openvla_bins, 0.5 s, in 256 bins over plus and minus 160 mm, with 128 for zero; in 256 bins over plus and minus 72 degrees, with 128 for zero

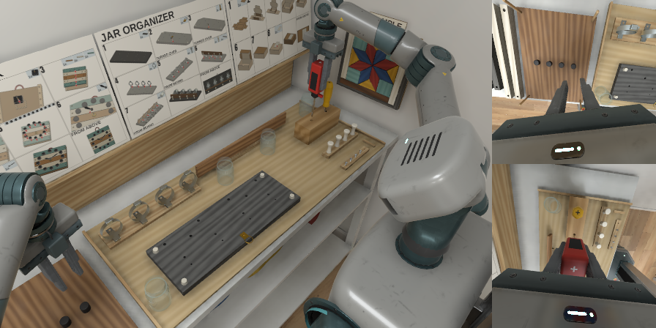R 244 -278 1253, 0 73 68, 69 50 -53, 42. L -376 239 771, 0 73 68, 51 -58 63, 31. Base. Camera 887, 0 -73 -68

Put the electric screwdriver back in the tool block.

128 140 139 128 128 128 3 128 128 128 128 128 128 62 128 128 128
